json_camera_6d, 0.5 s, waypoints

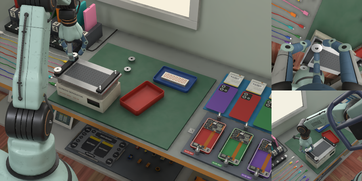R -246 -145 1799, 2 74 67, 84 35 -42, 36, tips 0 -26 146, 23 13 147, -23 13 147. Base. Camera 1222, -2 -75 -66
{"arm": {"position": [-0.246, -0.145, 1.799], "rotation": [0.546, -0.569, 0.615, 0.837, 0.353, -0.417], "gripper": 0.036, "thumb": [0.000, -0.026, 0.146], "index": [0.023, 0.013, 0.147], "middle": [-0.023, 0.013, 0.147]}, "base": [0.000, 0.000, 0.000]}

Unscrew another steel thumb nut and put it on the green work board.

{"arm": {"position": [-0.246, -0.145, 1.799], "rotation": [0.420, -0.613, 0.669, 0.907, 0.269, -0.324], "gripper": 0.011, "thumb": [0.000, -0.018, 0.146], "index": [0.015, 0.009, 0.147], "middle": [-0.016, 0.009, 0.147]}, "base": [0.000, 0.000, 0.000]}
